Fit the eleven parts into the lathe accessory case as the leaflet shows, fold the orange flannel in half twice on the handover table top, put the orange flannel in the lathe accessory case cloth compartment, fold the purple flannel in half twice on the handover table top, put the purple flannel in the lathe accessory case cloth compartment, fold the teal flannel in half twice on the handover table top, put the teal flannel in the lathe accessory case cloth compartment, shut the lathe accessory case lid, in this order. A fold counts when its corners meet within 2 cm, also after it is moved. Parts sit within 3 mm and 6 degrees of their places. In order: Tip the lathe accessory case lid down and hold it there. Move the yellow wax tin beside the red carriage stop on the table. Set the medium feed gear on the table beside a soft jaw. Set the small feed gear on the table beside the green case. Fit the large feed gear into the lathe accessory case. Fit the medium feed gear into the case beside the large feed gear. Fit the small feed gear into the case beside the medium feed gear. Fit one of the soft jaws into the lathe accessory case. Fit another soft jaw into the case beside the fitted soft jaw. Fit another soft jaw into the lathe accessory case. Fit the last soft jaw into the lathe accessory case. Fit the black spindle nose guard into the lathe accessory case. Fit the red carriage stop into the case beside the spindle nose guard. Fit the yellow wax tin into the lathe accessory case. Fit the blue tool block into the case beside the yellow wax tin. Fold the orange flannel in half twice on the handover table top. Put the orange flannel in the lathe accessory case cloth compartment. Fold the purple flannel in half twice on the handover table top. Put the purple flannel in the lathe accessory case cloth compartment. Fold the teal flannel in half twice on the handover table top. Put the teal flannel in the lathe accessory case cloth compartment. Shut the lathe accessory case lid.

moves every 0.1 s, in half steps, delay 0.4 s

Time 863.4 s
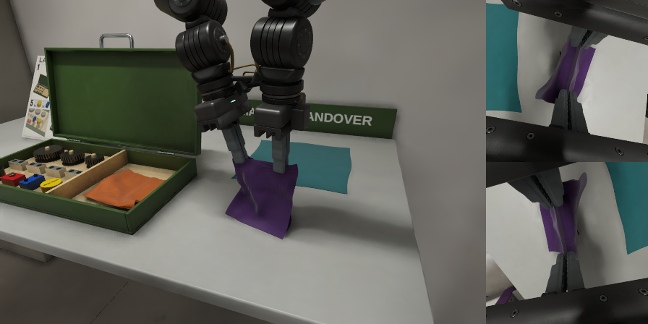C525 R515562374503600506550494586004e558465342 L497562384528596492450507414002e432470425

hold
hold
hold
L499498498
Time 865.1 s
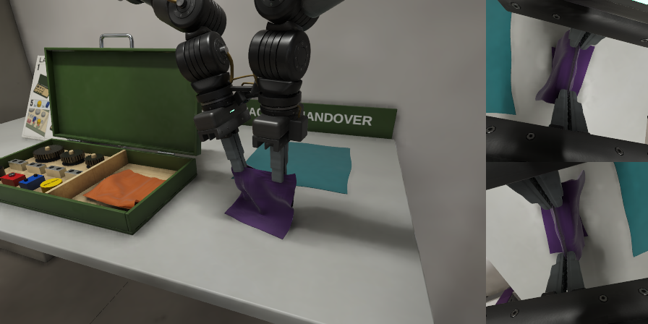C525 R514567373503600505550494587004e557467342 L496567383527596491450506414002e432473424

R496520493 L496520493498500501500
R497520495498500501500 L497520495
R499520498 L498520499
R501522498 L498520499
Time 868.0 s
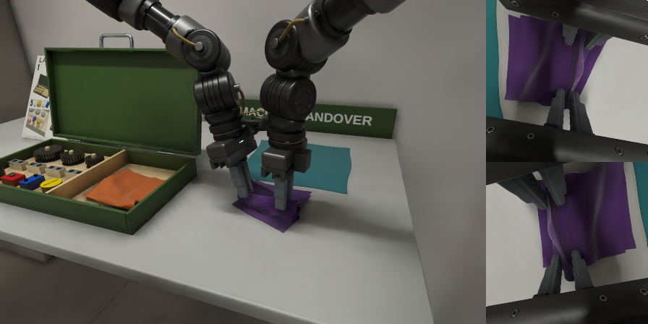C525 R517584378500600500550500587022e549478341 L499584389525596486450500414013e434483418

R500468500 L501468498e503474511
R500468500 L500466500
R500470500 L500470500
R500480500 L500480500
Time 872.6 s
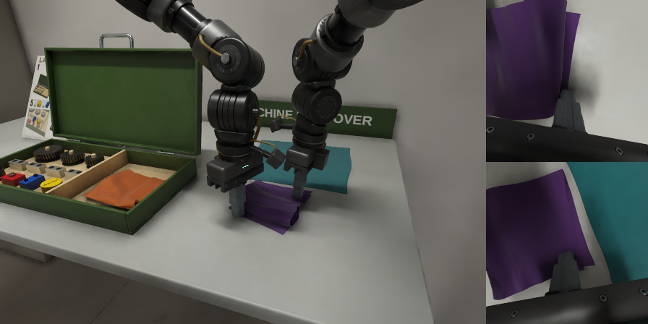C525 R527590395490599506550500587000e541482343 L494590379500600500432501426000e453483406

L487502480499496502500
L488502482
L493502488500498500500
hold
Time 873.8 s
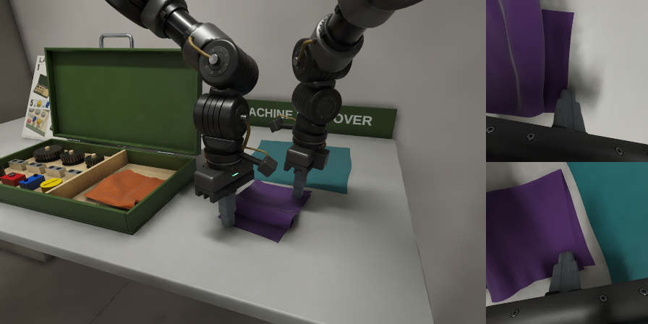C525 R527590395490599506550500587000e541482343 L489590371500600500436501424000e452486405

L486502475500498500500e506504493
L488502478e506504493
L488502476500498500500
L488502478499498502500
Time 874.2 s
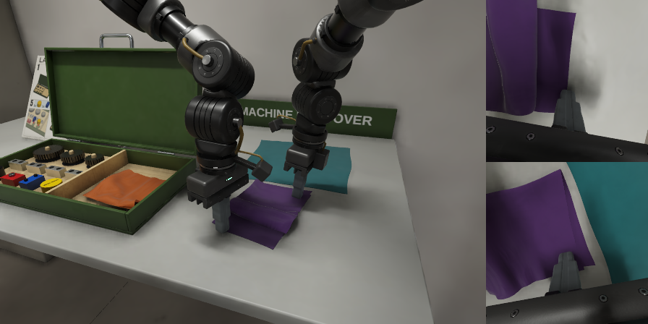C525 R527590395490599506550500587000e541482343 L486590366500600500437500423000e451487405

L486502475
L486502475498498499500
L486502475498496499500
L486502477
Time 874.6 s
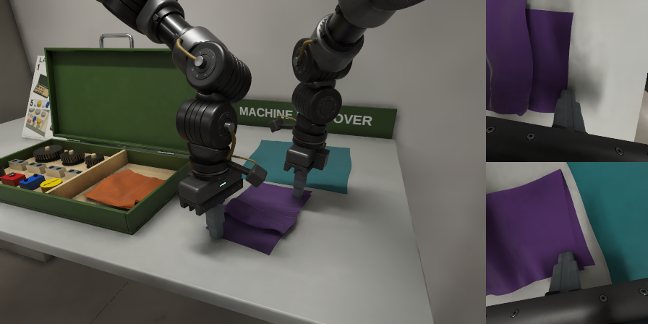C525 R527590395490599506550500587000e541482343 L484590362501600501438501422000e451488404

L486502477
L486502477500498500500
L488502476
L486502475499498502500
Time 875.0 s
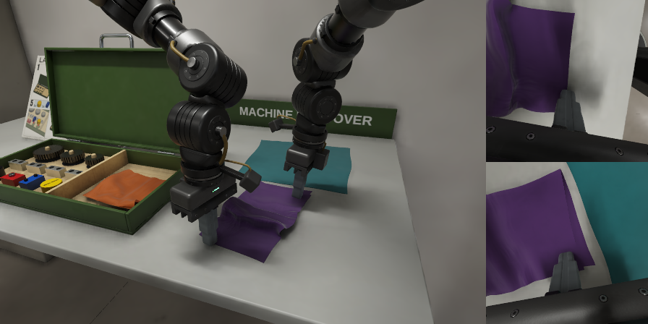C525 R527590395490599506550500587000e541482343 L481590357501600500439500420000e451490402

L486502477499498502500
L487502480
L492502485
hold
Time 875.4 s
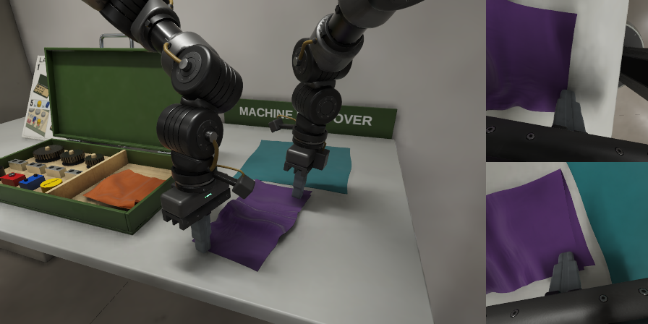C525 R527590395490599506550500587000e541482343 L479590353501600500440501420000e451492401

hold
hold
L501490498498498499500
L502478499
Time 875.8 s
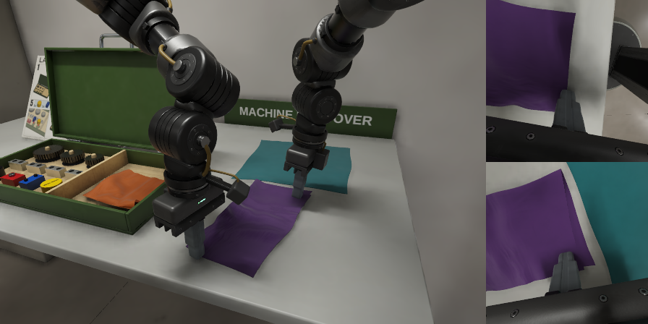C525 R527590395490599506550500587000e541482343 L477590350500600501441501419000e451494399

L506472500500496500500
L508474500
L518478501500496500500
L531484500500496500500e522482494
L539488501500494500500
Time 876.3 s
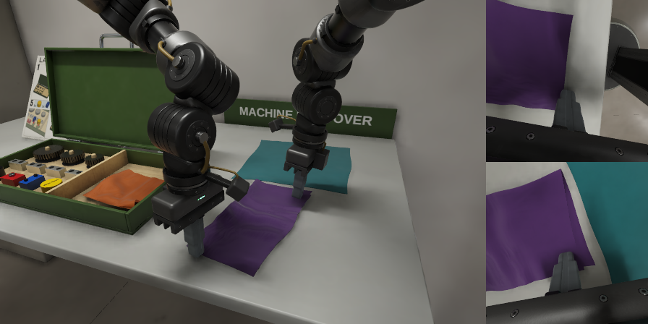C525 R527590395490599506550500587000e541482343 L477588349501600500441500419000e451493400

L541490501499494502500
L541490501500494500500
L541492503500494500500
L541492503500494500500
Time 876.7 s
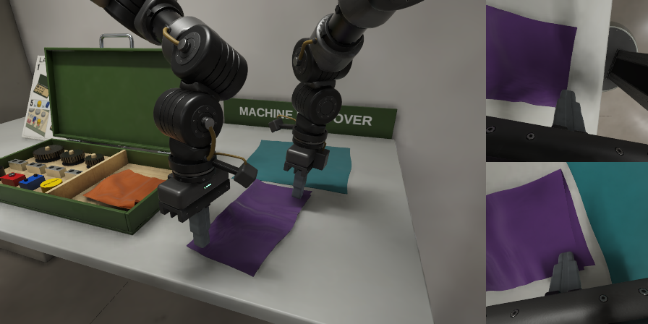C525 R527590395490599506550500587000e541482343 L481583349501600500444500417000e454490399

L539492503500494500500
L527494501
hold
hold
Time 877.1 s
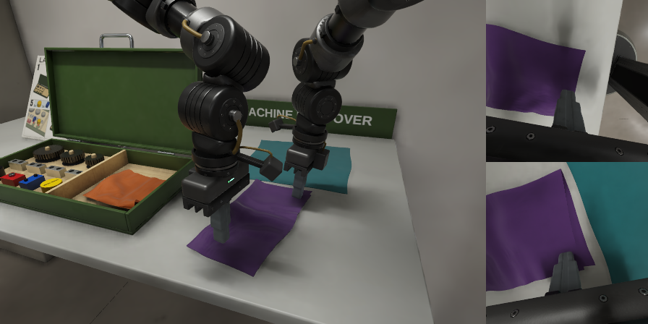C525 R527590395490599506550500587000e541482343 L488582350500600500447500415000e459488397

hold
hold
hold
hold
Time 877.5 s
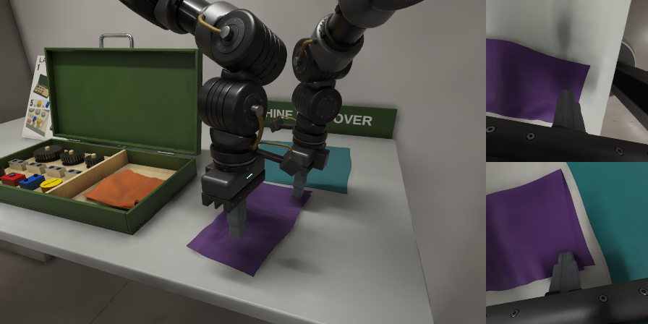C525 R527590395490599506550500587000e541482343 L495580350500600500450500414000e462487395

hold
L501508488
L503516474
L503522466
L506520464
L505520468
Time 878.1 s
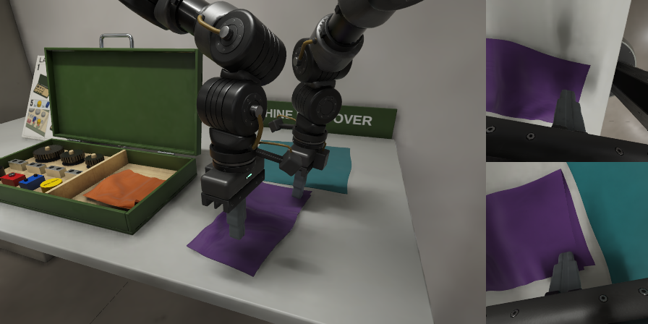C525 R527590395490599506550500587000e541482343 L494580350500600500450500414000e462487395

L506520472
L503520480
L501518488
L502516494
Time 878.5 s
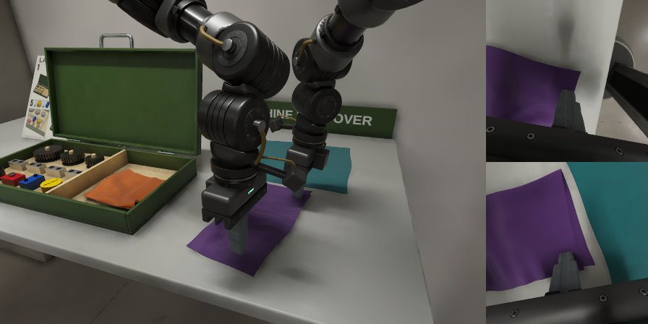C525 R527590395490599506550500587000e541482343 L495584344500600500450500414000e463490390

L501514496
L501510498
L500506500
L501502502
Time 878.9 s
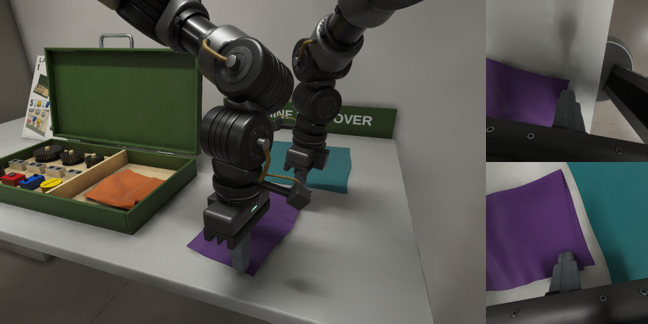C525 R527590395490599506550500587000e541482343 L496588340500600500450500414000e464493385

L503502505
L504502507
L504502509
L504502509
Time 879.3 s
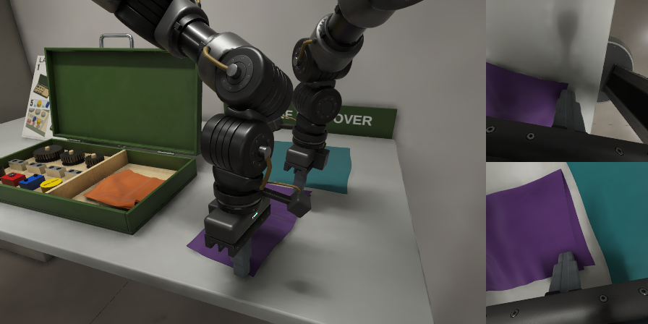C525 R527590395490599506550500587000e541482343 L496590339500600500450500414000e464494384

L504502507
L502502507
hold
hold
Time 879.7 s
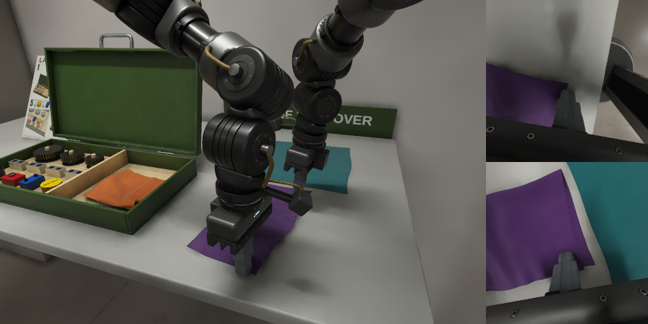C525 R527590395490599506550500587000e541482343 L497590340500600500450500414000e464494384

hold
L501496504
L502490507e507488506
L503488511
L506492516
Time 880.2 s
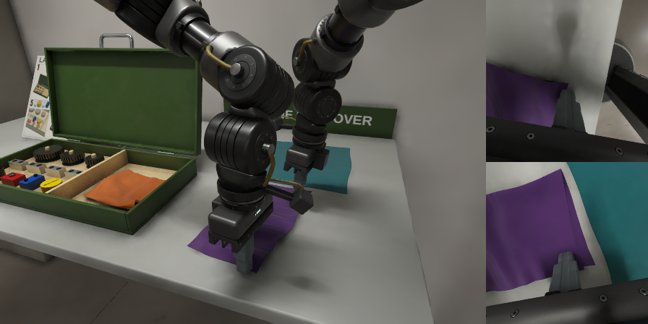C525 R527590395490599506550500587000e541482343 L497590341500600500450500414000e464493385

L504498522
L504500522
L504504516
L504506509
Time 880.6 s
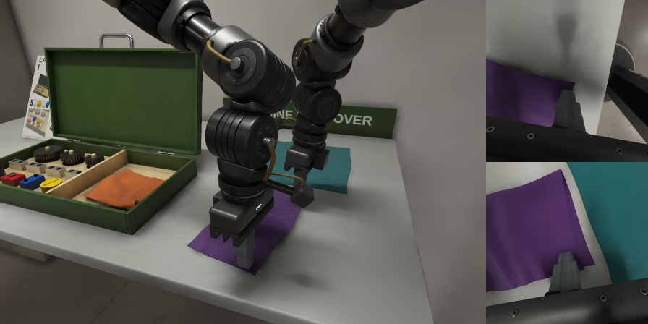C525 R527590395490599506550500587000e541482343 L498588343500600500450500414000e465492386

L500508506
L499508504
L499506502
R499502502
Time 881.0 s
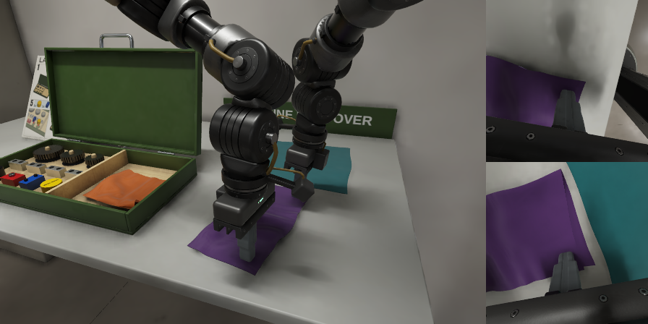C525 R527590395490599506550500587000e541482343 L499589346500600500450500414000e464491388

R501502502
R503502505 L499504502
R504502507
R504502507
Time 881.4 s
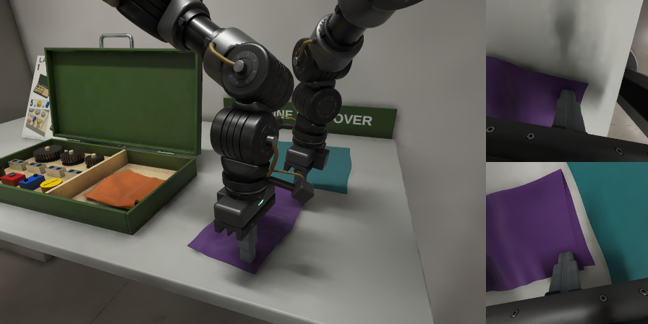C525 R527590395490599506550500587000e541482343 L499590347500600500450500414000e464491388

R504502507
R504502507
R506502508
R506502508
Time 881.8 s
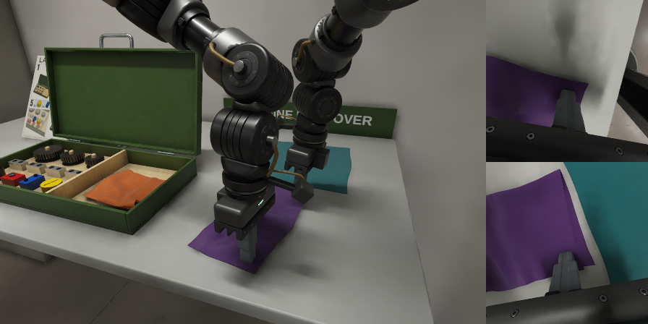C525 R527590396490599506550500587000e540482344 L499590347500600500450500414000e463491388

R506502508
R506502510
R506502510
R504502507
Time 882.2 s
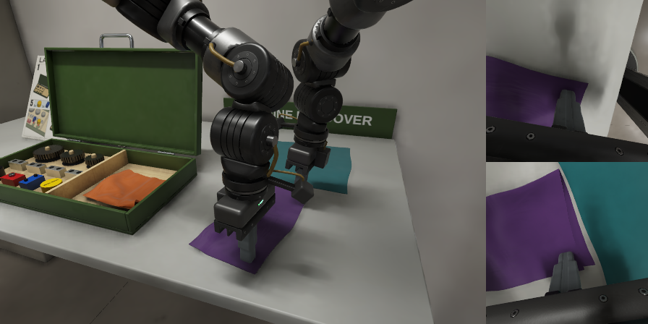C525 R528590397490599506550500587000e538482345 L499590347500600500450500414000e463491388

R503502505
R503502503
hold
hold
